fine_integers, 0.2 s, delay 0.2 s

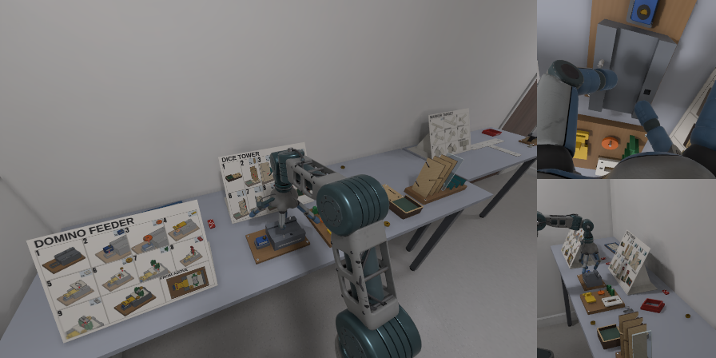R 554 286 109, 1 -5 -100, 99 12 0, 35, tips 0 -27 157, 124 0 138, 0 27 157, -124 0 138. Base. Camera 24 188 689, 78 23 -58, 29 -96 0
55440,28583,10900,20538,23257,-443,3492,0,-2693,15692,12369,0,13785,0,2698,15712,-12382,0,13833,0,0,0

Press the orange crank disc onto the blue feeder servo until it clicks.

60740,22152,10246,26213,17048,-265,3561,0,-2626,15686,12384,0,13770,0,2686,15714,-12356,0,13818,-1,0,0
